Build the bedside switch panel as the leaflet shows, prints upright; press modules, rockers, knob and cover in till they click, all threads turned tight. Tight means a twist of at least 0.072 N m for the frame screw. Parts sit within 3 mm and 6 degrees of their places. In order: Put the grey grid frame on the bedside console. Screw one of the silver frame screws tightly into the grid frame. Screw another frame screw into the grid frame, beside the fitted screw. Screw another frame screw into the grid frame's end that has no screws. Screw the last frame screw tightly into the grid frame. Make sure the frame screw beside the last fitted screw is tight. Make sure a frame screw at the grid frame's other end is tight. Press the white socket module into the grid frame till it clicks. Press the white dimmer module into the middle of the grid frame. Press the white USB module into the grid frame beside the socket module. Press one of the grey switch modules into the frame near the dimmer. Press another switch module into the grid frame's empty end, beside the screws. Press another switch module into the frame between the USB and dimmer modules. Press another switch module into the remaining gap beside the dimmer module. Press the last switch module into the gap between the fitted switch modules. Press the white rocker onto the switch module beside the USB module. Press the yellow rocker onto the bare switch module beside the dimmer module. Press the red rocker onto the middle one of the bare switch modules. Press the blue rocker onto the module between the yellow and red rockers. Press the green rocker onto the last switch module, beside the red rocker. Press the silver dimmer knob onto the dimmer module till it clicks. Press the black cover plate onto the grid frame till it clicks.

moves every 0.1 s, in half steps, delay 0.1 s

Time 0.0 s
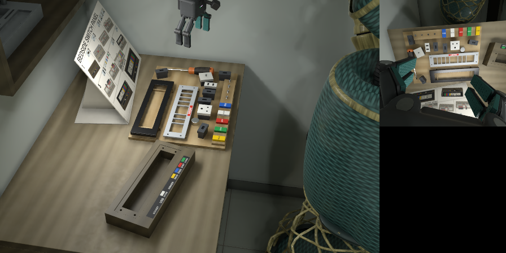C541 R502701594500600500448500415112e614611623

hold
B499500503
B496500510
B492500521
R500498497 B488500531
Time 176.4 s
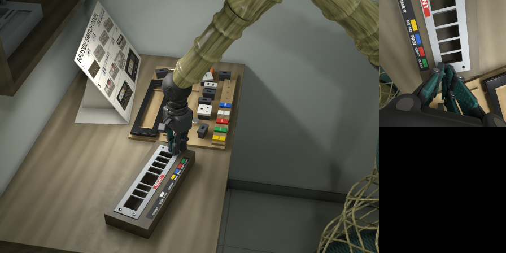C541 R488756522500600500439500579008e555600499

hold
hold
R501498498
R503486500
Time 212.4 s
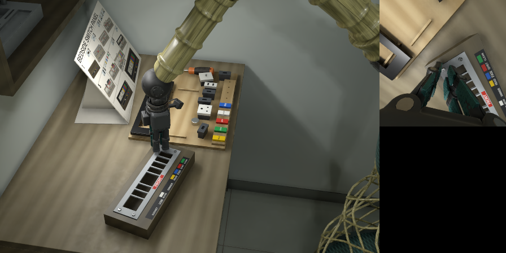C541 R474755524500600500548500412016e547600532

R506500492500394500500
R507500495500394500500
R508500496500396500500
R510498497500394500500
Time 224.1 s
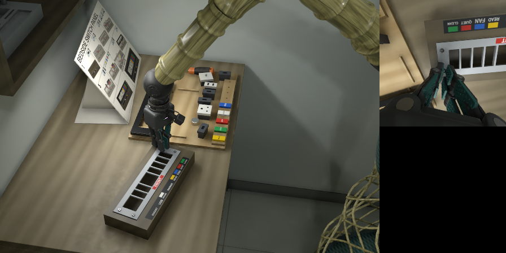C541 R475756526500600500421499439008e548605506

R508504499500608497500
R507504498498608499500
R507504498500608500500
R507504498501596498500
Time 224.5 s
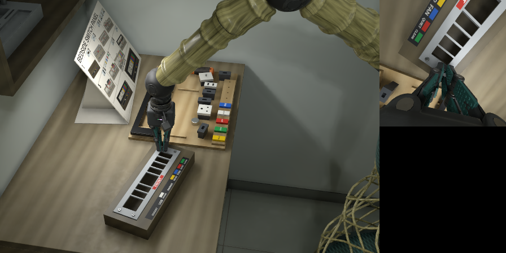C541 R477756526500600499401500516008e550610491

R505504497501574498500
R502504497500548500500
R503504500500520500500
hold
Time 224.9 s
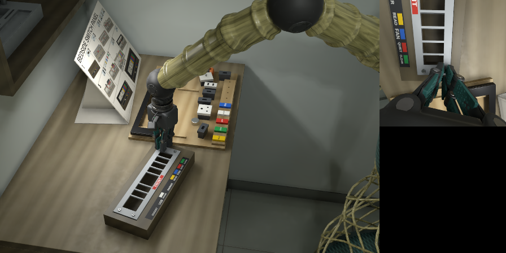C541 R477756526500600500425500567008e552615480

hold
R500504500500500500510
R500504500500500500508
hold
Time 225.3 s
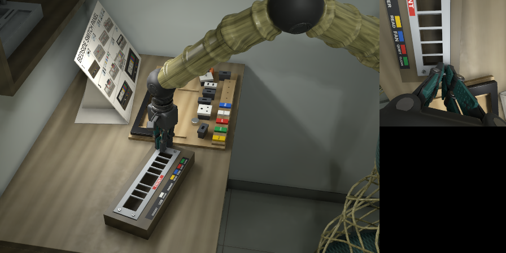C541 R477756526499600500427500568012e552616480

hold
R500502500501476498500e498498506
R499496502501432498500
R496492505500400500500
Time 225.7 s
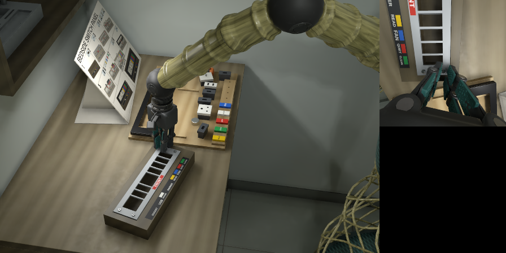C541 R477756526500600500423500563016e552615480

R493490505499392502500e491462567
R492494501500392500500e491468567
R491498495502394501500
R491498495500394500500
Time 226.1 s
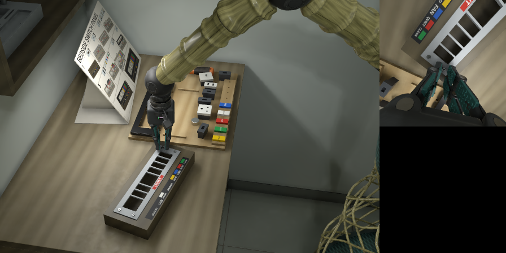C541 R476755526500600500402500480016e550606498

R495498496500392500500
R497498495500392500500
R496500492500394500500
R496500492500394500500
